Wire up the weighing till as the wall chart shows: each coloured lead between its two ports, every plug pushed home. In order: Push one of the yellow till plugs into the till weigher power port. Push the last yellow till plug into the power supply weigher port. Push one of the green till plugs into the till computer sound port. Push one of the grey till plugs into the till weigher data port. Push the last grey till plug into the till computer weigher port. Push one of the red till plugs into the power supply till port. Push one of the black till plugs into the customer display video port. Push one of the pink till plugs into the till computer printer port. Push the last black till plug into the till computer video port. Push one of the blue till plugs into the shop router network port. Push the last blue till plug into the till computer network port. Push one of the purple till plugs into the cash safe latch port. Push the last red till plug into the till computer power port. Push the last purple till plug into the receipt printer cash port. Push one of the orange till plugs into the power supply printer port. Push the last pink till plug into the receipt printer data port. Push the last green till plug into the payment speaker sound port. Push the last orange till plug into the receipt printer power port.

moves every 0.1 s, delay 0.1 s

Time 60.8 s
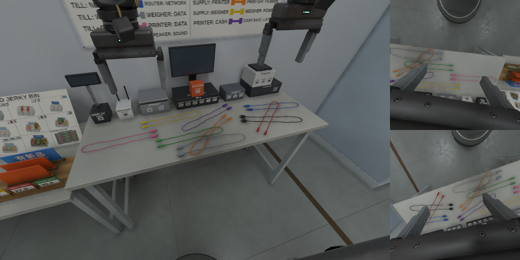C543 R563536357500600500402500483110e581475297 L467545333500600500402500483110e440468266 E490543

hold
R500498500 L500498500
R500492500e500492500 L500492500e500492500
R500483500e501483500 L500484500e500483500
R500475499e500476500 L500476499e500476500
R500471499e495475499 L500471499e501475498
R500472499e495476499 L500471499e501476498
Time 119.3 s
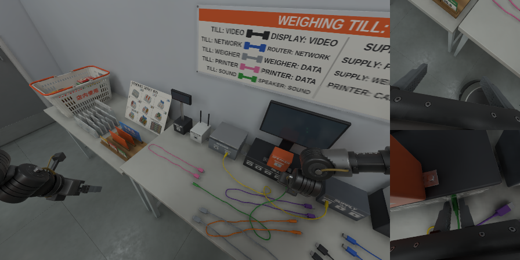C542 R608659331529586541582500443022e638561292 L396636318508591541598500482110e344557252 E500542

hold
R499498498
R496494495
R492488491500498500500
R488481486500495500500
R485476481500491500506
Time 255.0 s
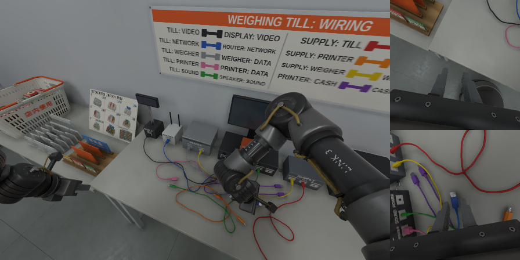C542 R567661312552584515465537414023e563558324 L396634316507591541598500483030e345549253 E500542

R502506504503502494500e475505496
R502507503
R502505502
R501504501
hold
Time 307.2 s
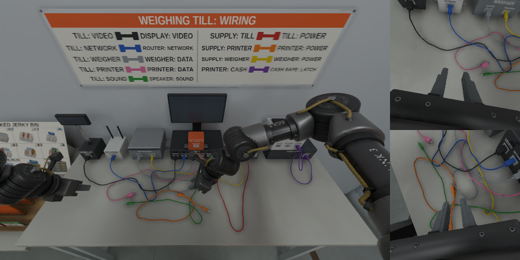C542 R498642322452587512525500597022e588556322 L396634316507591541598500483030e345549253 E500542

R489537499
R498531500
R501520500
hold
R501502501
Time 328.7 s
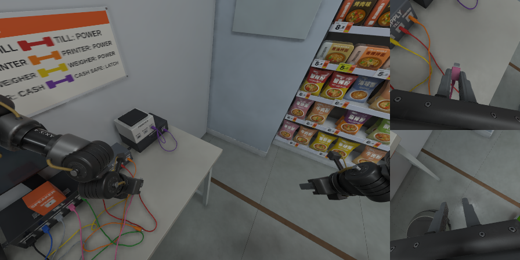C542 R609634317492591542599500517030e659551250 L445640325511587549598499480016e386547310 E500542

L506498542500478501500e542488520
L507498544500479500500e537490516
L507498544500479500500e534493513
L507498544500479500500e532495511
L507499544501479500500e532498510
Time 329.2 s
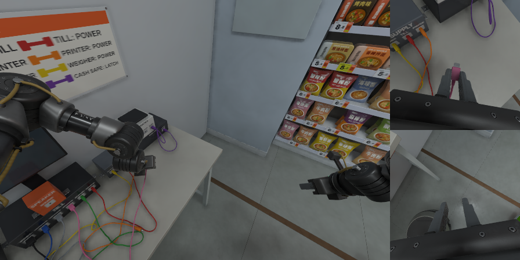C542 R609634317492591542599500517030e659552250 L449639345492587549599500516016e404542319 E500542

L507500543501479500500
L506500543500479500500
L504501543500479500500
L500502542500479501500e534507506
L490502539501479501500e528507504
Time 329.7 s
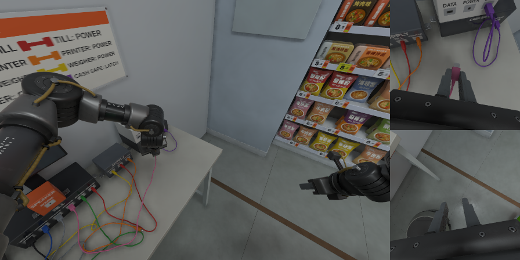C542 R609634317492591542599500517030e659552250 L451640367475587543586500550016e420544323 E500542

L479501535501479500500e520506503
L472501526501479500500
L473500518500480500500
L480500510500483500500
L486499506500486500500
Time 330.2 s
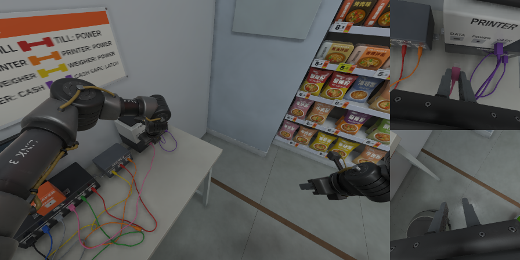C542 R609634317492591542599500517030e659552250 L443640380463587533566500575016e430548325 E500542

hold
L498500501500497501500
hold
L499500500
hold
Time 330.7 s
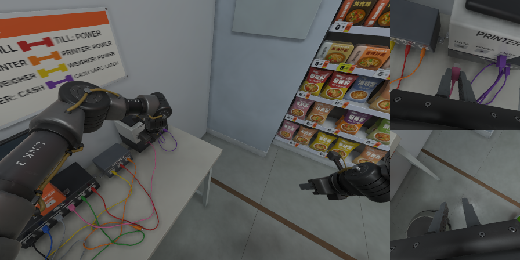C542 R609634317492591542599500517030e659552250 L439640382458587528556501583016e433550325 E500542

L497500502
L492500505
L487500508
L484500510
L486500509
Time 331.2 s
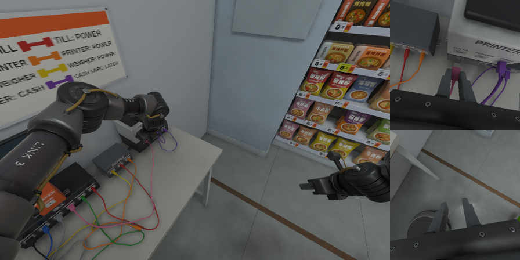C542 R609634317492591542599500517030e659552250 L436640383458587528556501583016e431550325 E500542

L489499507
L493499505501500500500
L495499504
L495500504
L495500503
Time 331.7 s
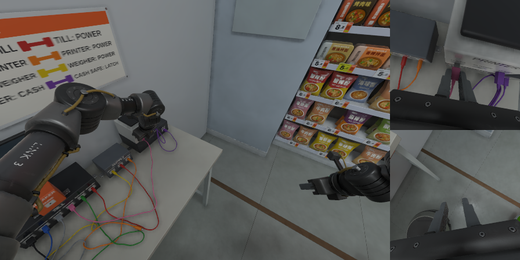C542 R609634317492591542599500517030e659552250 L431640387458586528556500583016e430551325 E500542

L494500503
L492500504
L491500505
L490500506
L489500507
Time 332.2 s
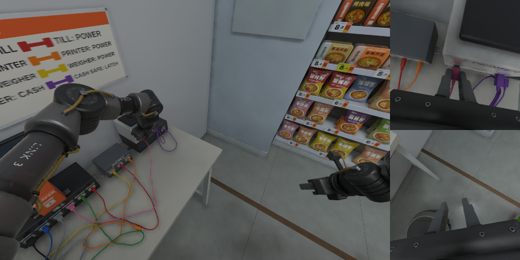C542 R609634317492591542599501517030e659552251 L430640388459587527556500583016e429551325 E500542

L488500508
L489500507
hold
L492500505
L495500503
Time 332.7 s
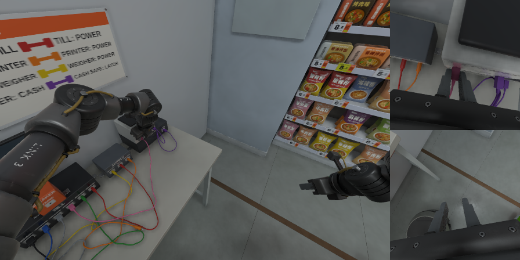C542 R609634317492591542599501517030e658552251 L429640389460587527556501583016e428552325 E500542

L498500501
L499500500
L500500499
hold
R500500499 L501500499
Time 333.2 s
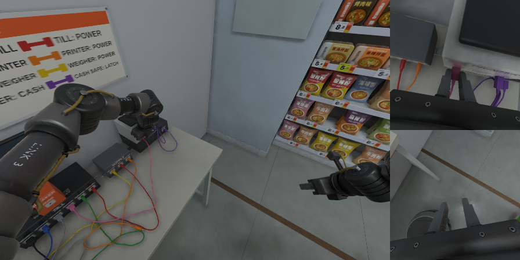C542 R609634317492591541599500517030e659552250 L430640388458587528556500583016e429551325 E500542

hold
hold
L501500499500500499511
hold
hold
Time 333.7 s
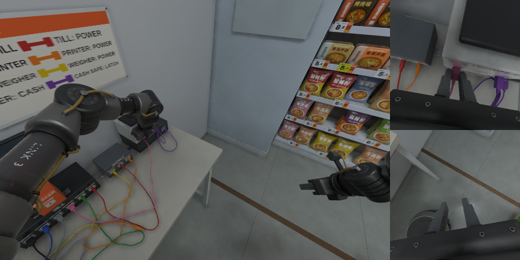C542 R609634317492591541599500517030e659552250 L430640388458586528556500583024e429551325 E500542

hold
L502497499
L505494496
L510488491
L517481486
